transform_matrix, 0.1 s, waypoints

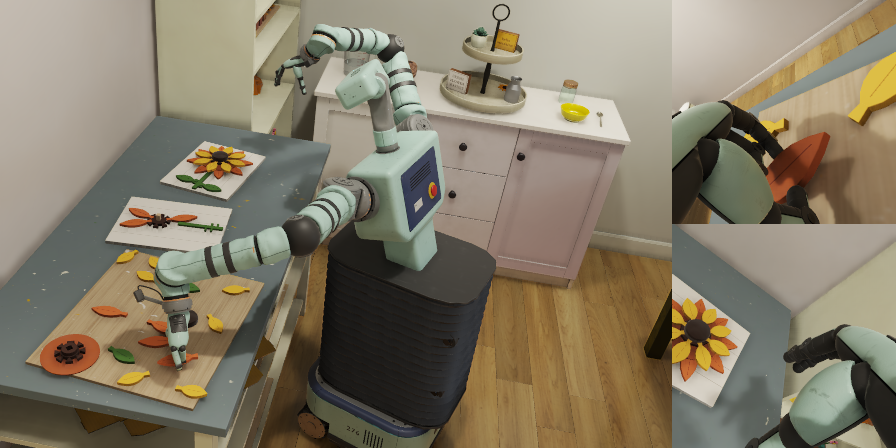R 516 -111 300, 0 0 -100, 100 0 0, 81, tips 13 -10 103, 18 89 104, 3 90 105. L 214 786 27, -1 0 -100, 76 -65 -1, 17, tips 14 -19 90, 14 -59 91, 5 -37 55. Base. Camera -542 1630 1173, 36 -75 -56, -86 -49 10
right matrix: 0.000 1.000 -0.003 0.516 1.000 0.000 0.000 -0.111 0.000 -0.003 -1.000 0.300; gripper: 0.081; thumb: 0.013 -0.010 0.103; index: 0.018 0.089 0.104; middle: 0.003 0.090 0.105
left matrix: 0.647 0.762 -0.006 0.214 0.762 -0.647 0.005 0.786 0.000 -0.008 -1.000 0.027; gripper: 0.017; thumb: 0.014 -0.019 0.090; index: 0.014 -0.059 0.091; middle: 0.005 -0.037 0.055
base: 0.000 0.000 0.000

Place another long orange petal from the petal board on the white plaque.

right matrix: 0.000 1.000 0.000 0.516 1.000 0.000 0.003 -0.111 0.003 0.000 -1.000 0.300
left matrix: 0.613 0.790 -0.009 0.238 0.790 -0.613 0.004 0.765 -0.002 -0.009 -1.000 0.027; gripper: 0.014; thumb: 0.014 -0.020 0.090; index: 0.014 -0.056 0.091
base: 0.001 -0.001 0.000
